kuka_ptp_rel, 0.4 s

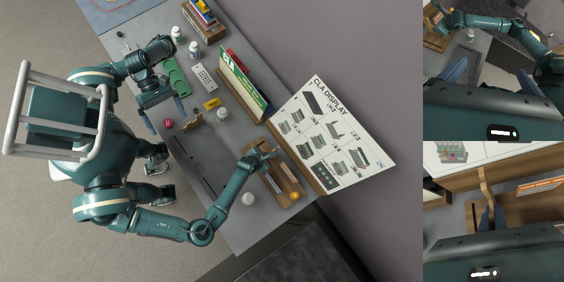R joints 74 28 -89 72 -125 42 36, 674 -115 912, 63 24 -74, 36 -93 0, 8. L joints 76 29 -32 136 -88 88 47, 297 7 1239, 22 -77 -59, -86 -44 26, 110. Torso joints 426. Base. Camera 381 -306 2005, 5 27 -96, 98 -21 -1

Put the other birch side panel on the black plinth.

R: PTP_REL {A1 2.33, A2 12.21, A3 0.30, A4 20.31, A5 -2.89, A6 5.95, A7 6.52}
R: GRIP(0.0)
L: PTP_REL {A1 -0.13, A2 0.06, A3 0.00, A4 0.06, A5 -0.05, A6 -0.04, A7 -0.07}
